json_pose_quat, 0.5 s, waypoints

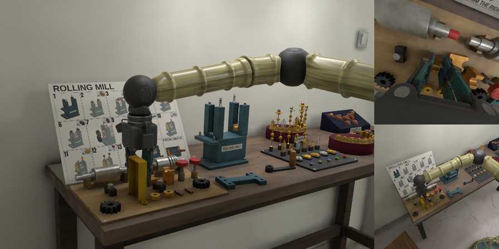R 859 -117 33, 0 0 -100, -55 -84 0, 21. Base. Camera 369 740 400, 37 -90 -22, -92 -39 4
{"arm": {"position": [0.859, -0.117, 0.033], "rotation": [0.002, 0.959, -0.285, 0.000], "gripper": 0.021}, "base": [0.000, 0.000, 0.000]}

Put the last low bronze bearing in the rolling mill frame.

{"arm": {"position": [0.859, -0.117, 0.032], "gripper": 0.000}}
